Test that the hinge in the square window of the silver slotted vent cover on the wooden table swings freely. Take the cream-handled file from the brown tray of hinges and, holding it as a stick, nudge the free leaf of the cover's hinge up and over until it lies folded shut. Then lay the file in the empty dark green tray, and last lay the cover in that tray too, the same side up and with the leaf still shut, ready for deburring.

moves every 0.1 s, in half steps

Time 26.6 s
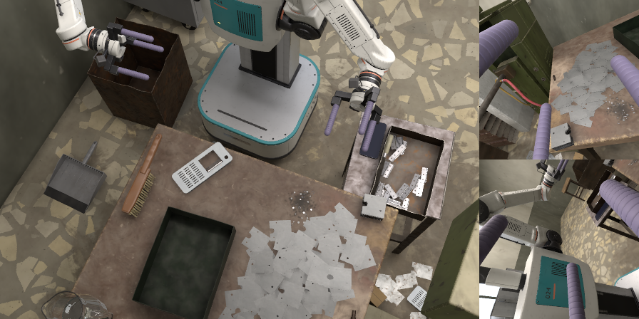C568 R415814457595507470469533411116e334819572 L550820389465507407409521536116e513753494

R502498502 L502500502
R504502498496498500500 L504508500502500498500
R508508494490492501500 L508520500508502496500
R511514485482486503500 L514534497512504493500
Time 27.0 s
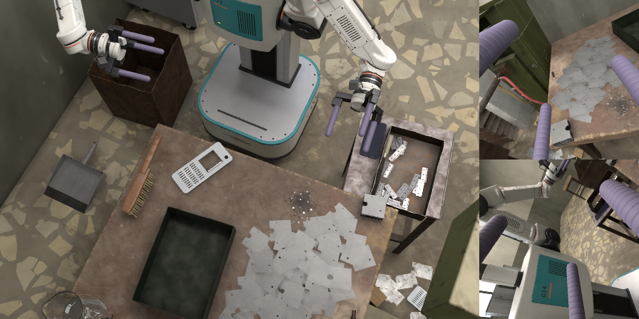C568 R416815456596506474473527408116e334818570 L551824389464512407410522537116e513753493

R513520479476482503500 L518548495515504489500e497508456
R515524477472480504500 L520558495519504485500e491514446
R515526477472478504500 L522562497521506485500e492516442
R515526477472478504500 L524564499523506485500e494518442
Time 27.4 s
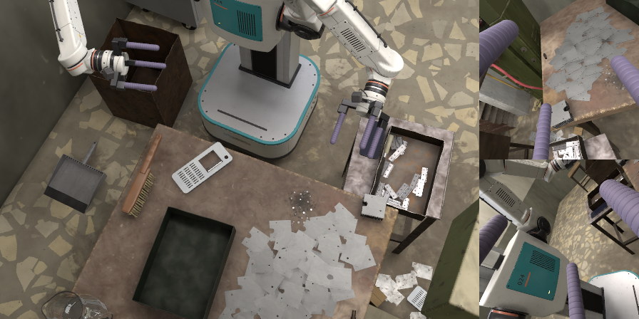C568 R419821451599505488488507401116e334816556 L555837387463529412414526545116e513756482

R515524477470478502500 L526564500523506485500e494520442
R515526477470478502500 L528564504523506485500e494522442
R515528477472480504500 L531564508523506483500e493526444
R513526477472480504500 L531562510523506483500e493526444
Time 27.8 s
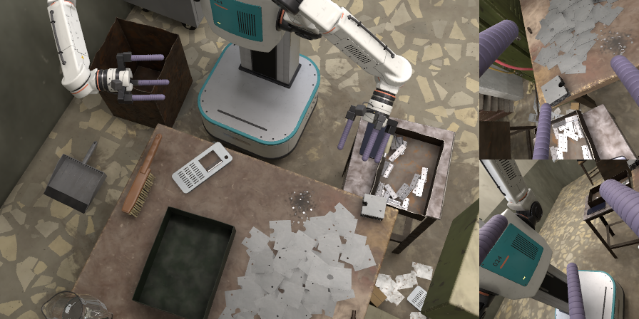C568 R421827445600506504505484401116e336816540 L561852388464549421420528554116e512760469

R513526477470478504500 L531560512523504485500e493528444
R513528477470478504500 L533558514523504485500e493530446
R513528477470478504500 L535558518523506485500e495534446
R513528477472478504500 L537554522523506485500e495536448
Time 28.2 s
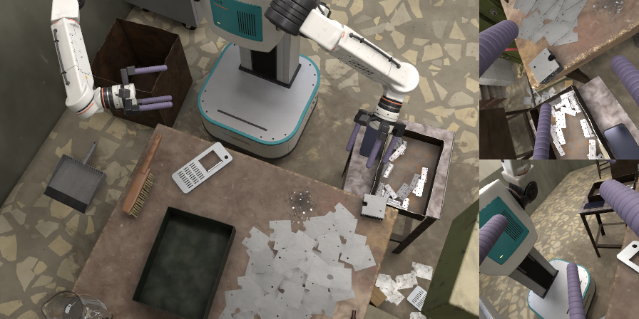C568 R424834439597512519522462410116e341818525 L569865392467566432426526562116e512766458

R513528477472478504500 L540554524523506485500e495536450
R511528475470478504500 L540552526523506485500e495538452
R511528475470478504500 L542548528523504485500e495540454
R511530477472480504500 L544546531523504485500e495540454
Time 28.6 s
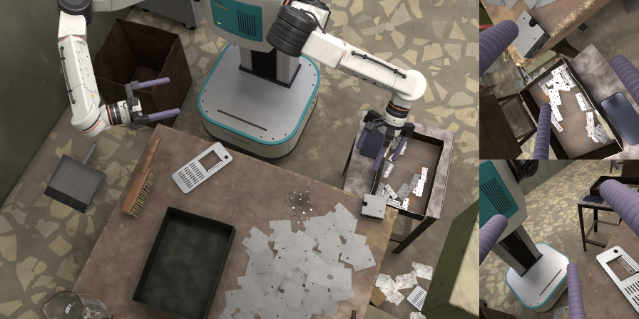C568 R426841433593520532538444426116e347821511 L578877397473580447432523569116e512774447

R511528477472480504500 L544542533523506485500
R511530475470478504500 L544540535523506485500
R513530475470478504500 L544540533525506484500
R511530475470478504500 L542538536525506484500e493552458
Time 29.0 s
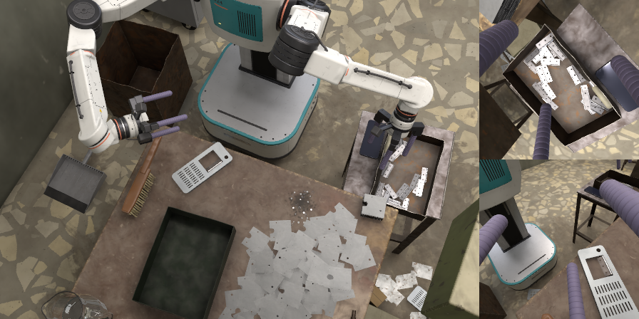C568 R428848427586530541550431448116e355823499 L588886404481591464438517576116e513783438

R509530475470478504500 L542532536523506485500e493554458
R509530475470478504500 L544530537523506485500e496550462
R509528475470480504500 L544528537523506485500e498550466
R509530475470480504500 L544530539523506487500e498554466
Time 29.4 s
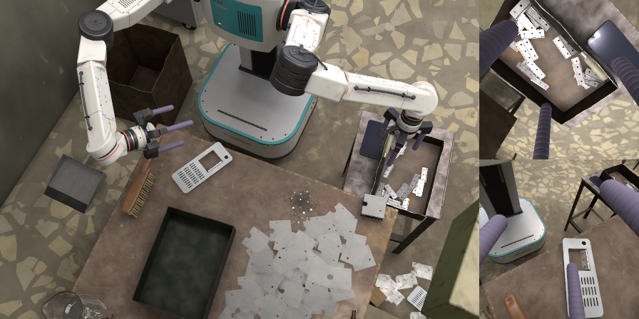C568 R430855421577543547558423474116e365825490 L598893412490598481443510582116e513794430

R509532475472478504500 L544532539525506486500
R508532473472478504500 L542542540523504487500
R510530473470478504500 L540554538519504487500e508564467
R508530473468478504500 L532558532513504491500e510562471
